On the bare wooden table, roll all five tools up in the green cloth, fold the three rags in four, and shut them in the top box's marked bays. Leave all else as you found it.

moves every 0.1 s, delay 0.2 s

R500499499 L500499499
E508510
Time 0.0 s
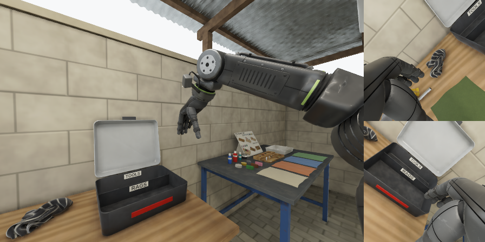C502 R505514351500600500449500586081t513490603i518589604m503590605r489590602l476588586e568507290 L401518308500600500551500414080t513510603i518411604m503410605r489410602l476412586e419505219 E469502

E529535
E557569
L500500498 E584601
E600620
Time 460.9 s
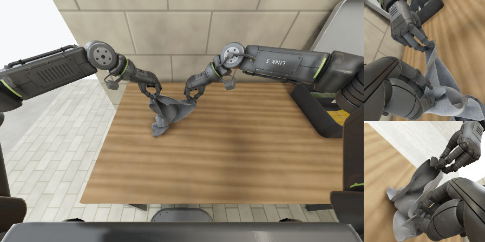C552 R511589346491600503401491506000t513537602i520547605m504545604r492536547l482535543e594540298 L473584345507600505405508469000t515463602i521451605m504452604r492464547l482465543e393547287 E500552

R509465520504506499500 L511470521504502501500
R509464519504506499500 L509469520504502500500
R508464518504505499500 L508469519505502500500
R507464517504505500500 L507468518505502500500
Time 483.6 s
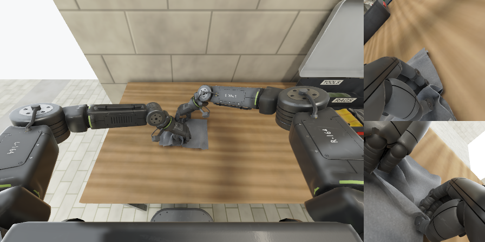C552 R502635353498600500400498504000t515537601i519551604m505550603r492534550l482533545e575563307 L500634324502600500400502500001t513465602i519451604m505451603r492464548l482465543e411570298 E500552

R501503499t500507498m500495499 Lt501494498i499504499
Rt500508497i500494498m500495498 Lt501492497i499505499m500505498
Rt500510496i499493498m500494497r499501499l500501499 Lt501489496i499506498m500506497
Rt500511495i499492498m499493497 Lt501488495i499507498m499507497
Lt501487495m499507497
Rt500512495r500501499
R501503499m500493497 L499502499i499507497
Lt501486494i499508497m500508497
R501502499i499492497
Rm499492496
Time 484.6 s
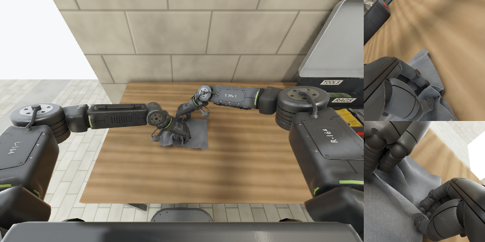C552 R502635353498600500400498504000t515537602i519550605m505549604r491536547l482535542e575563307 L500634324502600500400502500001t513465602i519452604m505451604r492464547l482465543e411570299 E500552

R501503498
hold
L500503499
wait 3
R501498499 L499498499
R501493499 L499493499
R500485499 L500486499
R500477499 L500478499
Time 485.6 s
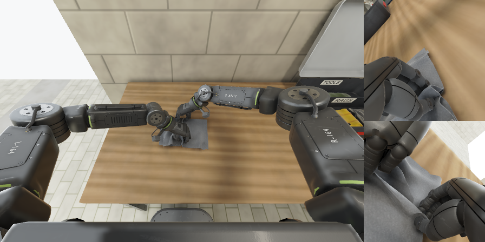C552 R502635353498600500400498504000t515537602i519550605m504549604r491536547l482535542e575563307 L500634324502600500400502500001t513465602i519452604m505452604r492464547l482465543e411570299 E500552

R500473498 L500474498
R500472498 L500472498
R500472498 L500472499t501486494m499508496
R500473499 L500473499
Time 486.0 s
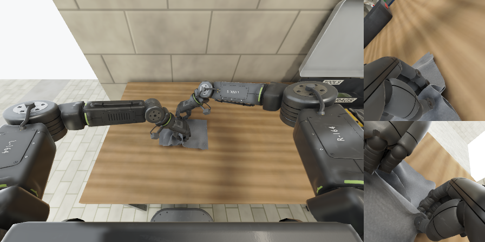C552 R502629352499600500400499504000t515537602i519550605m504548604r491536547l482535542e577559306 L500629323502600500400502500001t514465602i520452604m505452604r492464547l482465543e410567298 E500552

R500476499 L501477499
R500481499 L500483499
L500489499
hold
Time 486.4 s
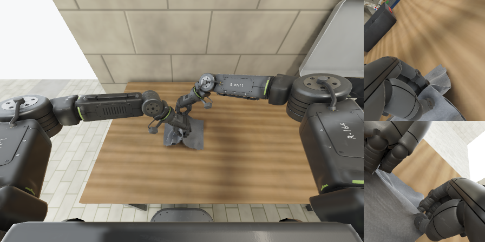C552 R502620352499600500400499504000t515537602i519550605m504548604r491536547l482535542e578554306 L500620323502600500400502500001t513465602i520452604m505452604r492464547l482465543e409563298 E500552

R500498499
hold
hold
R500492499 L501493499
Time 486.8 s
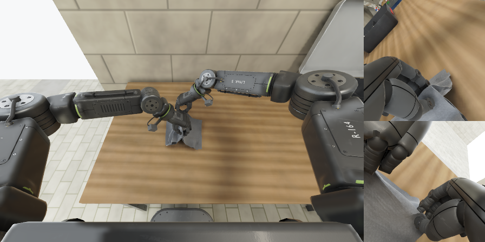C552 R502618352499600500400499504000t515537602i519550605m504548604r491536547l482535542e579552306 L500618324502600500400502500001t513465602i520452604m505452604r492464547l482465543e408562298 E500552

R500484499500499500500 L501485499e501490502
R500473500 L501474500500499500500
R500465500500498500500 L501465501
R500459502 L501460502
R500457503 L501458503500499500500
